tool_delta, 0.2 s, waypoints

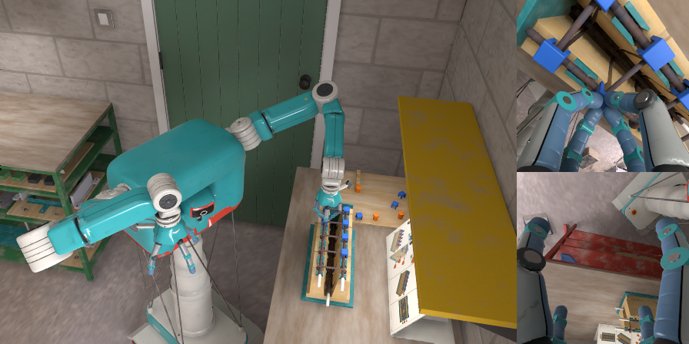R -205 919 810, 0 100 1, 68 -1 73, 126, tips 0 -73 123, 72 0 123, 0 72 123, -72 0 123. L 250 1127 1172, 0 100 0, 98 0 -18, 9, tips 0 12 122, 9 0 121, 0 -10 121, -10 0 121. Base. Camera 1287, 1 62 78, 100 -1 0

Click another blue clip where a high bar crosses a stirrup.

R500500500r500500500 L500500499500500500523t500510501i512500502m500488502r488500502 B500500500
